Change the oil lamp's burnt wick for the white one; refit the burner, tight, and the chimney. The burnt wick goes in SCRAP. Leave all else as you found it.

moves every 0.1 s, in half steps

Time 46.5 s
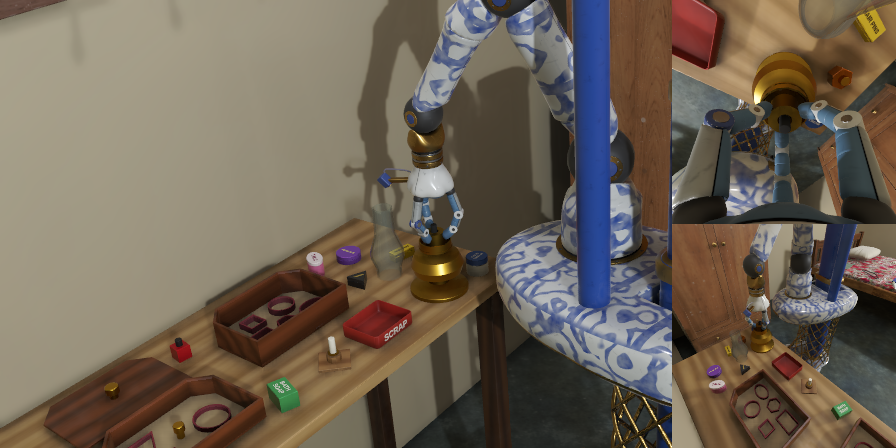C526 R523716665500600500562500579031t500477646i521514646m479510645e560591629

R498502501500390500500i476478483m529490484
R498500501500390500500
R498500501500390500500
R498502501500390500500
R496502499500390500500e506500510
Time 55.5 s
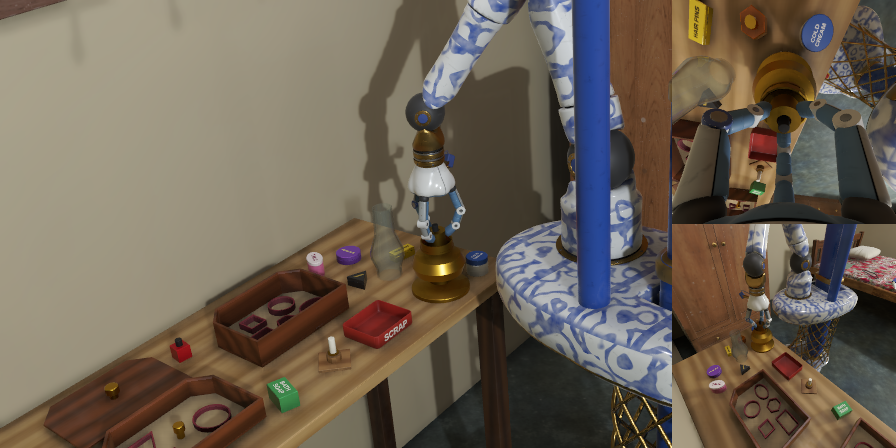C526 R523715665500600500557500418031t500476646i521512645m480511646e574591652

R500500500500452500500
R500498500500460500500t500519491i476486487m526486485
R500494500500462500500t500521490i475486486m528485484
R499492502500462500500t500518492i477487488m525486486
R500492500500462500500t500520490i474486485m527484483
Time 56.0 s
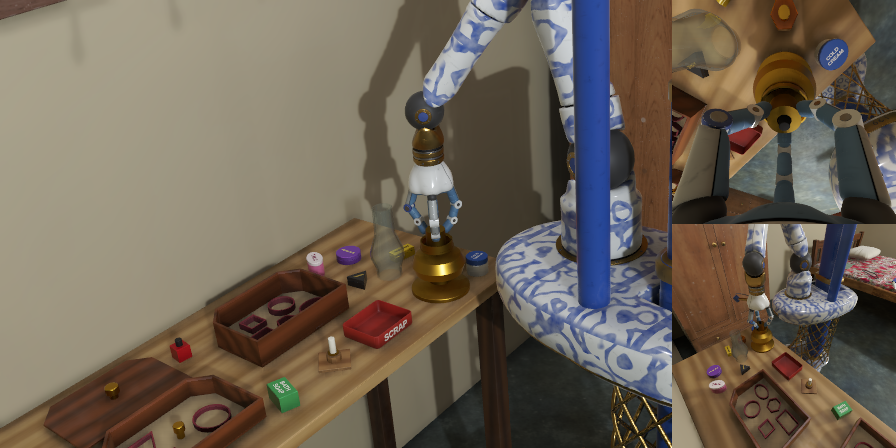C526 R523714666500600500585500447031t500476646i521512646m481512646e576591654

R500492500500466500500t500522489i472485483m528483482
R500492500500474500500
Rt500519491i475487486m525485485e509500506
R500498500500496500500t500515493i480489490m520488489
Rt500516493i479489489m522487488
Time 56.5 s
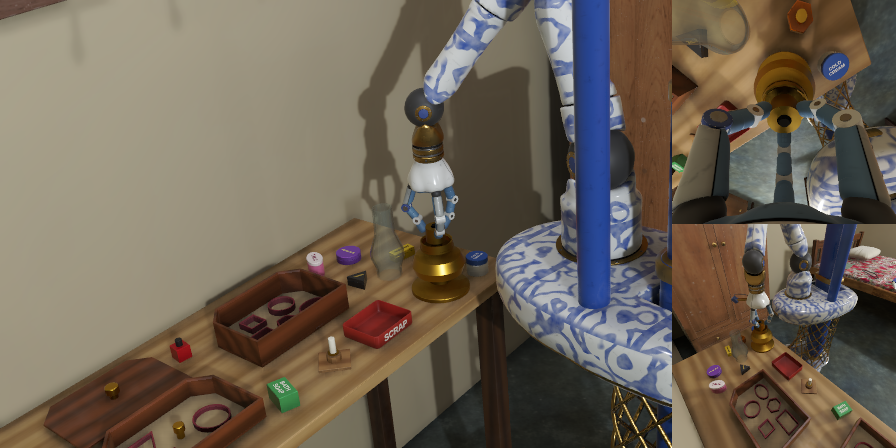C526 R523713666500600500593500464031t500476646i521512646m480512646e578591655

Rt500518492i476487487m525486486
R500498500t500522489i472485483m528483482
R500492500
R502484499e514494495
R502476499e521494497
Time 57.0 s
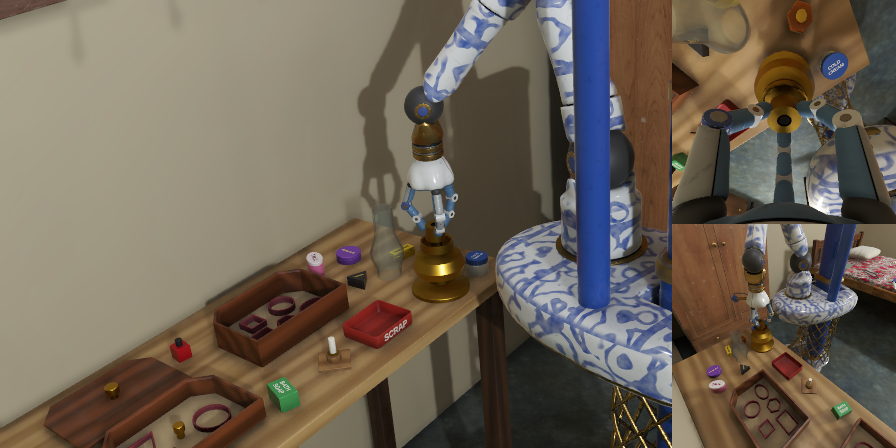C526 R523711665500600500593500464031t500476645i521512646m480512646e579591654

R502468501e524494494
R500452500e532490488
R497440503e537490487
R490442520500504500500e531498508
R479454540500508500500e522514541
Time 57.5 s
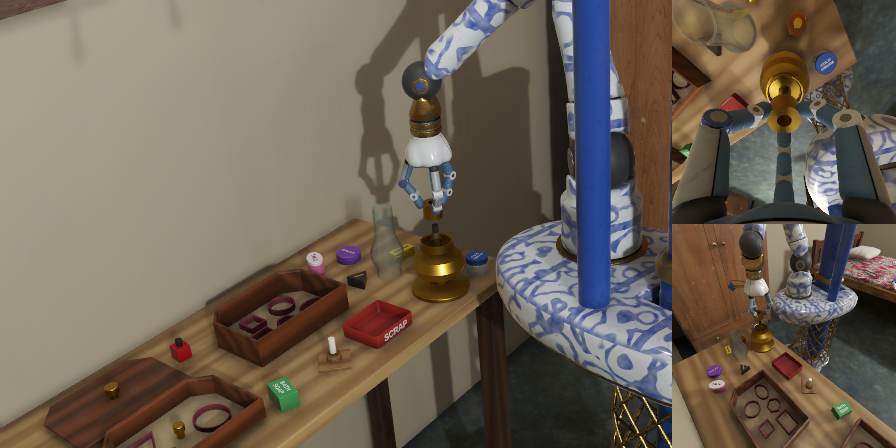C526 R522699667500600500593500464031t500476645i521512646m480512646e587589653

R464472571500518500500e502530569
R452486595500528500500
R443502605500536500500
R440514608500540500500
R442526609500542500500
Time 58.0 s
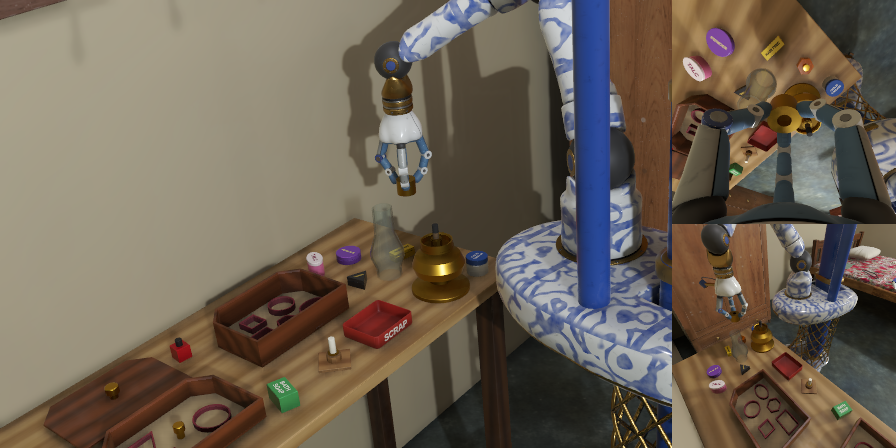C526 R510696691500600499581499441031t500476645i521512646m480512646e581600672

R444538607502542501500
R446550602504542501500
R448562596504542501500
R454578587501542502500
R459590576501542502500
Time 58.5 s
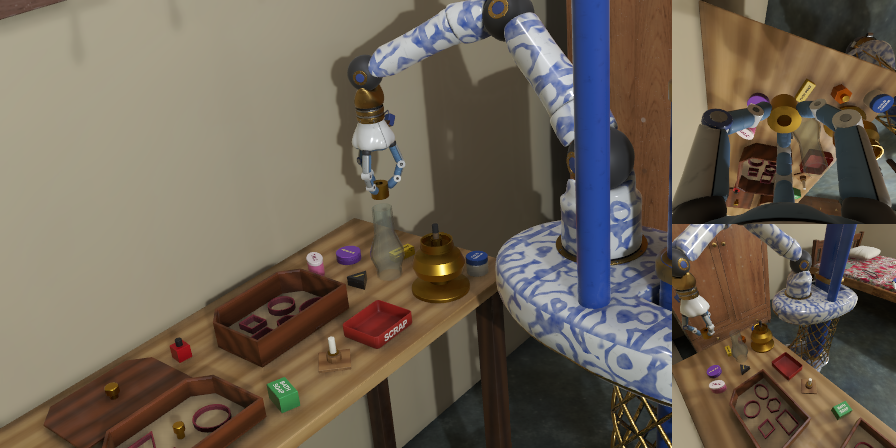C526 R496710717500600498552498415031t500476645i521512646m480512646e565619687

R468602560504538501500
R476610543504534501500
R486602523502522501500
R493586511502510501500
R498560501
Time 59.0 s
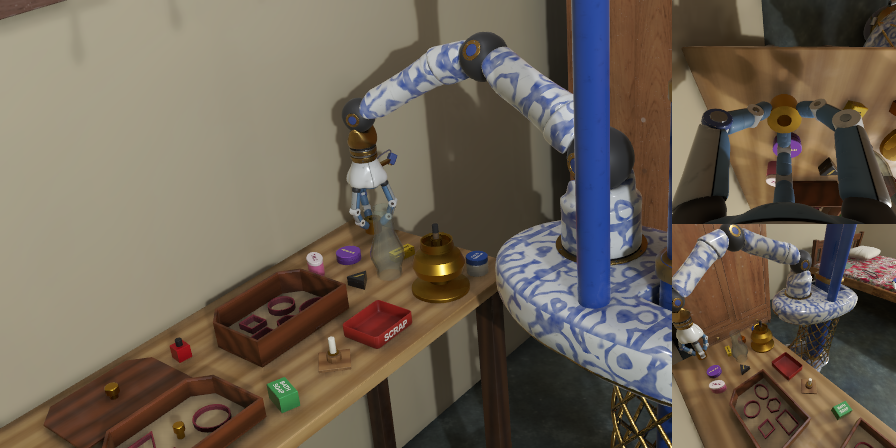C526 R491737727501600499529499404031t500476645i521512646m480512646e555639693

R500536500
R501516498
Rt500516493i479488489m522487488
R500502500t500517492i478488488m523487487
Rt500519491i475487486m526485485
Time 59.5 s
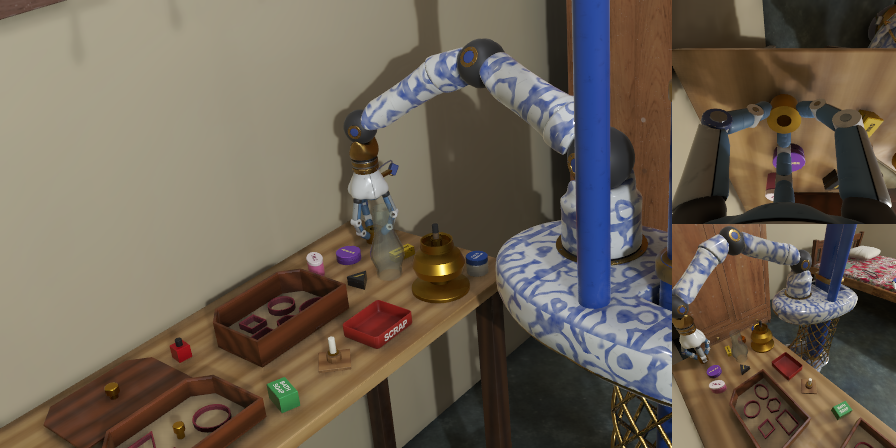C526 R491741727500600500529500404031t500476645i521512646m480512646e554641693

Rt500516493i480489490m521488489
Rt500506498i493496497m508496497
Rt500499500i501500500m499500500
R501500498t500499500i501501500m499501500
R500498500t500498500i501501500m498501500
R500498500t500498500i501501500
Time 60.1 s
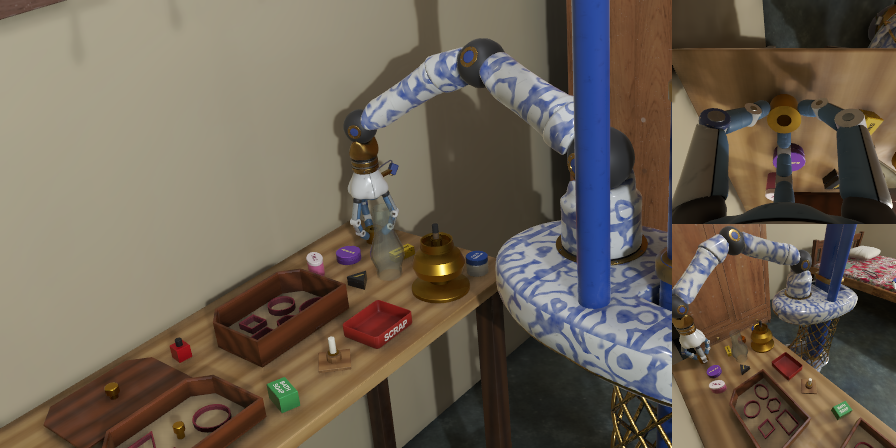C526 R491741727500600500529500404037t500473646i523513646m478513647e554641693

R500494500t500497500i502502500m497501500
R500486500m498501500
R501474498i502501500m496502500
R501452498t500499500i502501500
R501428498500502500500
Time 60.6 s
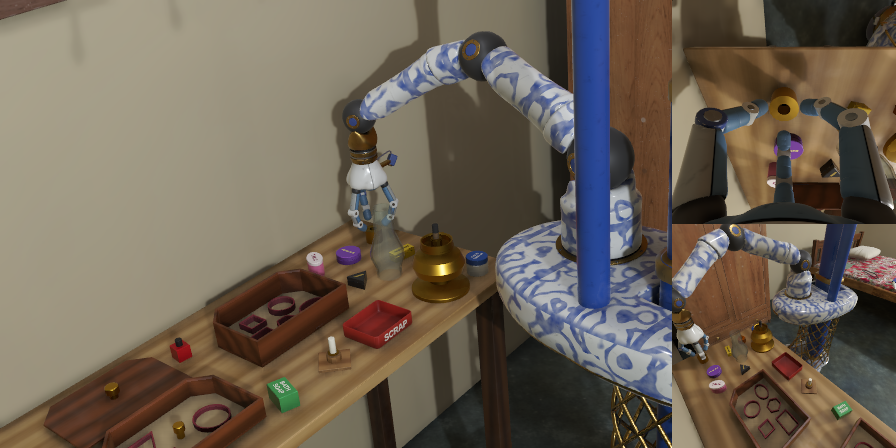C526 R491733727500600500529500404043t500470646i526515646m474515647e555637692

R506408491t500499500
R511396480500504500500
R522400458500506500500
R533414436498508499500
R544434421498510499500
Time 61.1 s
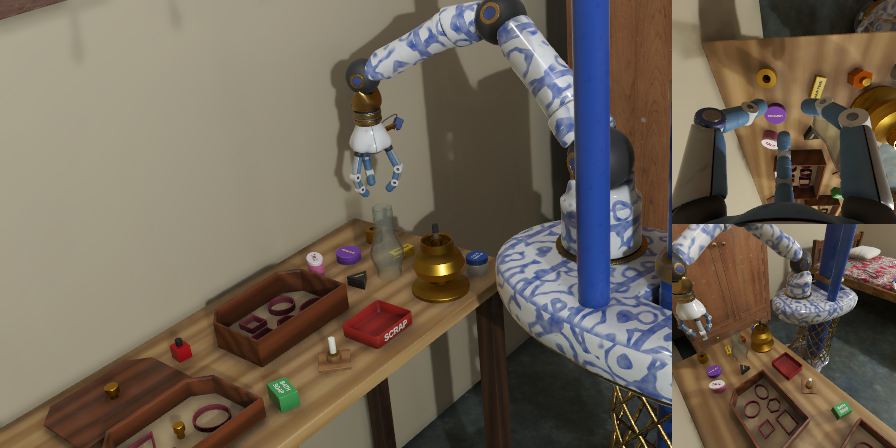C526 R496709717499600500524501403045t500470646i526515646m473515647e563618685

R549450410498510499500
R551464402498510499500
R552474400498510499500
R554484398499510498500
R555492397499510498500
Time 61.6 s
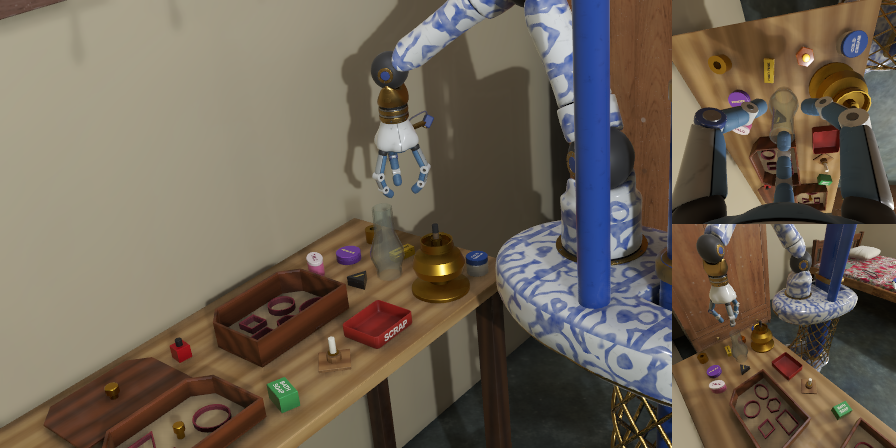C526 R510701691500600501515501401045t500470646i526515646m473515647e575598667

R555500397496510499500
R553508400496510499500
R547514411498508499500
R538518427
R525520453498502499500
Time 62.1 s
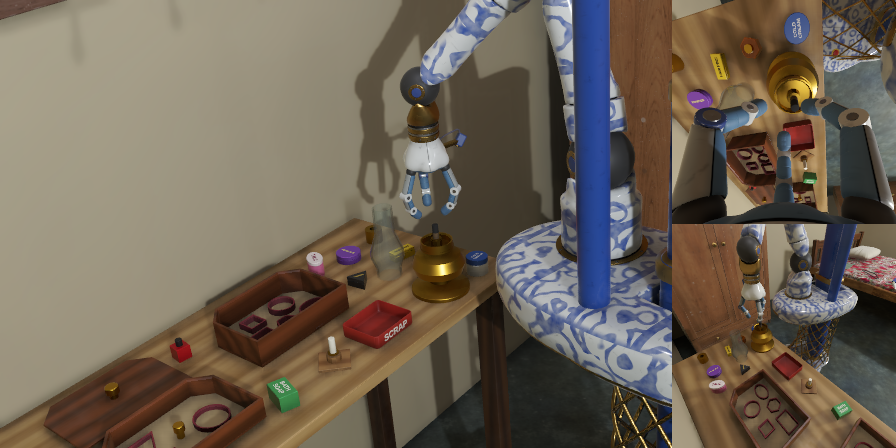C526 R522704668499600501508501400045t500470646i526515646m473515647e581588649

R513518474
R503510488
hold
R500500500
hold
Rt500501500i499499500m502499500
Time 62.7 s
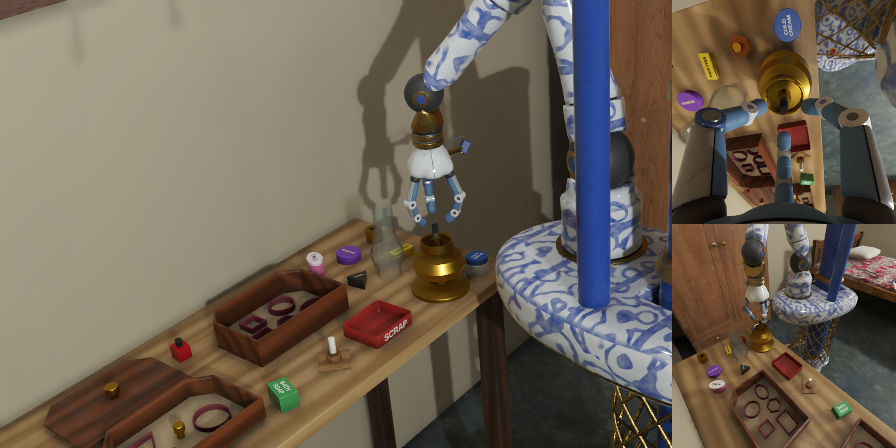C526 R523706666500600500508500400045t500470646i526515646m473515647e581588648

R500506500t500507500i494496500m504498500
R500514500t500509500i492495500m504498500
R498524499t500504500i496498500m504498500
R498532501t500503500i496498500m504498500
R500528500m504498500
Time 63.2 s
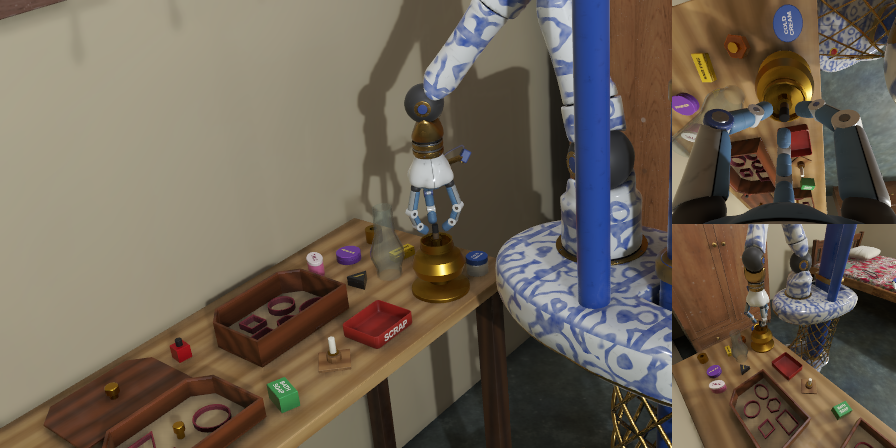C526 R523712666500600500508500400031t500477646i520511646m479512647e579590652

R500518500t500503499i495497498m505497498
Rt500501500i499500500m501499500
R500502500t500503499i496498498m505497498
Rt500507498i491495496m510494496
Rt500499500i500500501m501500500
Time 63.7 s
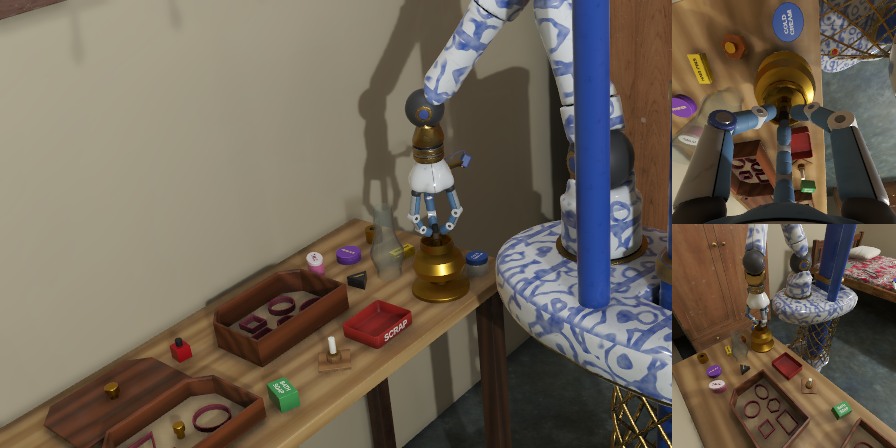C526 R523713666500600500508500400015t500483645i513508643m487507644e577591654

Rt500498501m498501502
Rt500500502i501501503m499501503
Rt500502501i498499501
Rt500504501m503498501
Rt500504500i496497500m504497500
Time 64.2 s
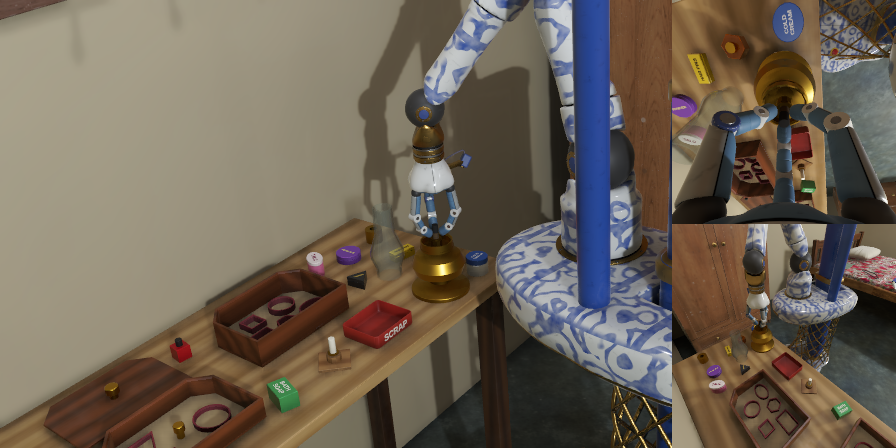C526 R523713666500600500508500400016t500483647i513508646m486508647e577591654

Rt500505500i496497500m505497500
Rt500505500i496498500m505497500
Rt500505500i496498500m505497500
Rt500502499i496498498m504498498
Rt500506496i490494494m510494493
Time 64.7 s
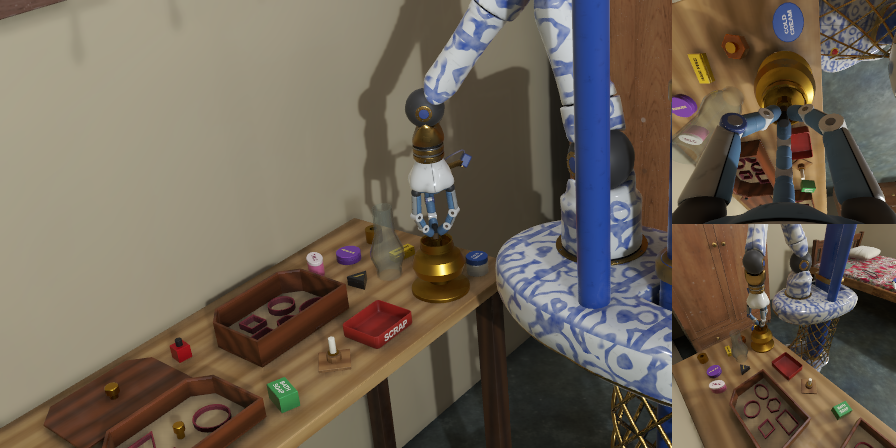C526 R523713666500600500508500400009t500487647i511506647m490506648e577591654

Rt500511493i484491489m516491488
Rt500513493i484491489m517491489
R500498500i485491490m516492490
R500486500t500512494
R500472500
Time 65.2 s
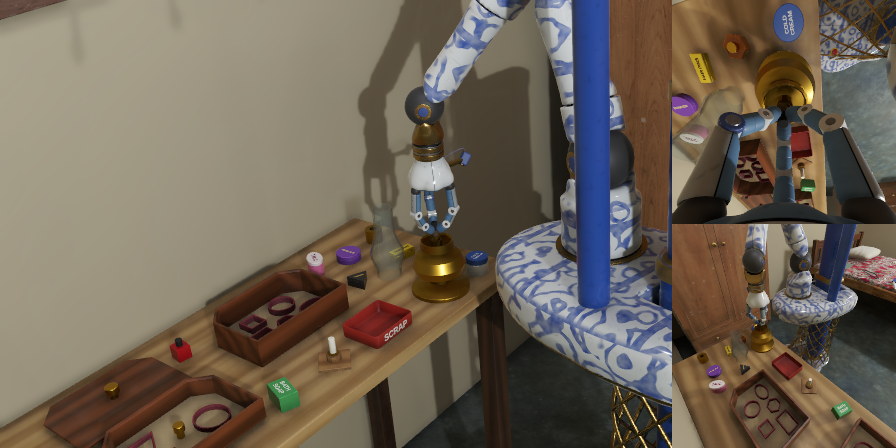C526 R523711666500600500508500400007t500488646i510505646m491505646e578591653

R497460495
R490454489
R471468469
R448488447
R427510431498500499500
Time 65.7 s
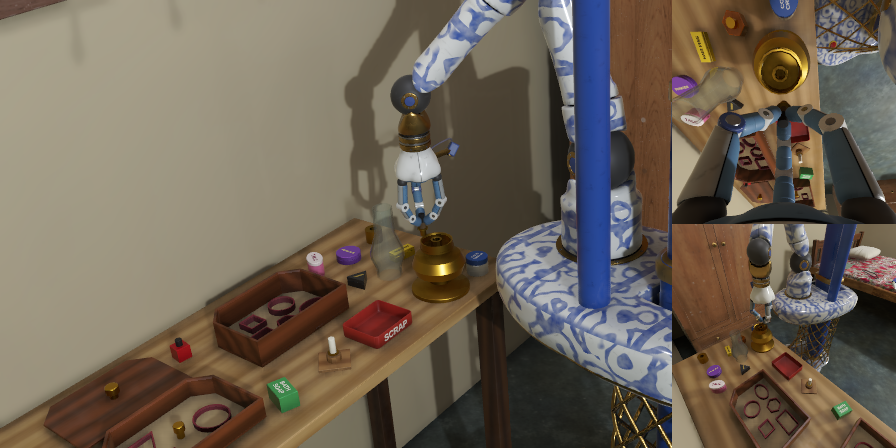C526 R515704657500600500508500400007t500488646i510505646m491505646e578589648

R418526418
R415536413
R417542416
R427544425
R438544438
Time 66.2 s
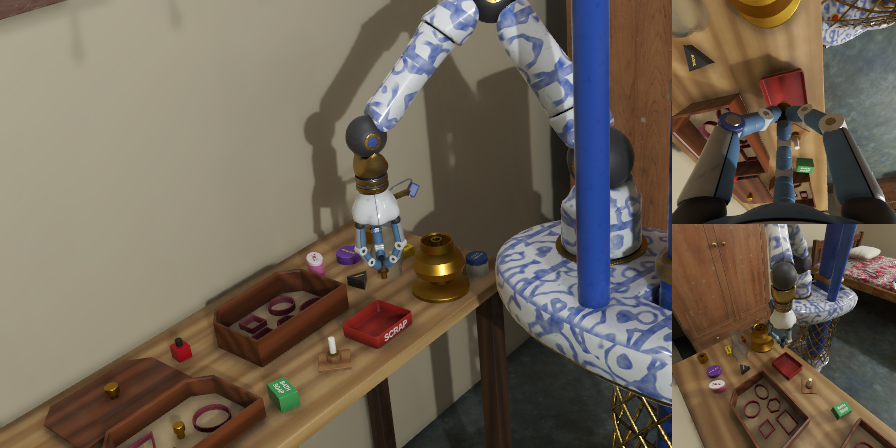C526 R494715636501600500508500400007t500488646i510505646m491505646e556599653

R459536458
R477526477
R492512492m515491491
R499504498
hold
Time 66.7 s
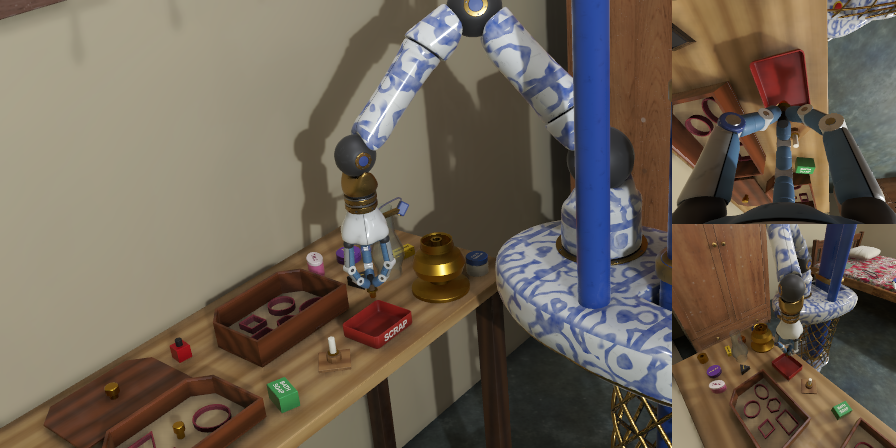C526 R489719632500600500508500400007t500487646i509505646m490505646e547603652

hold
R500510500
R500522500
R500544500
R500560500
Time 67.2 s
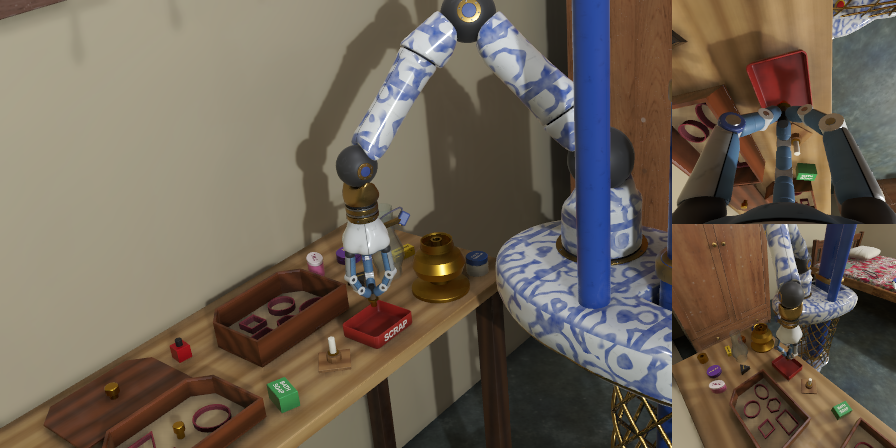C526 R489726632500600500508500400007t500487646i509505646m490505646e544606652

R500564500
R502556501
R502538499
R501524498
hold
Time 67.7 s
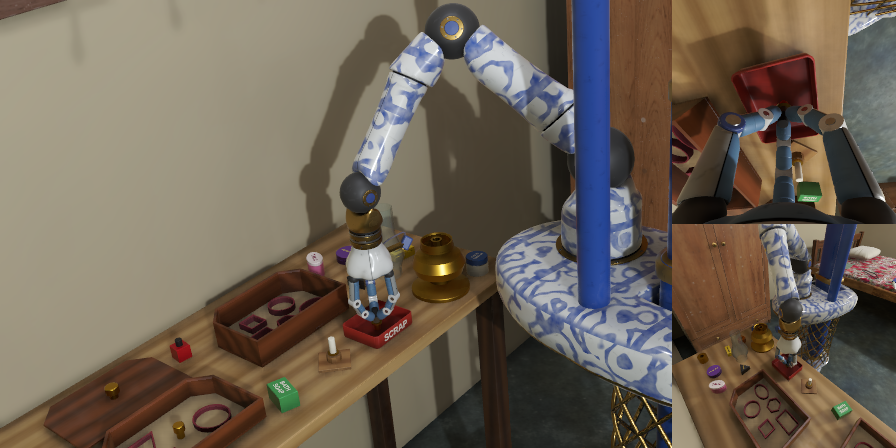C526 R489738632500600500508500400007t500488646i509505646m490505646e537612652

R499502502
hold
R500500500
Rt500509495i489493494m512493493
R500498500t500503499i496498498m504498498
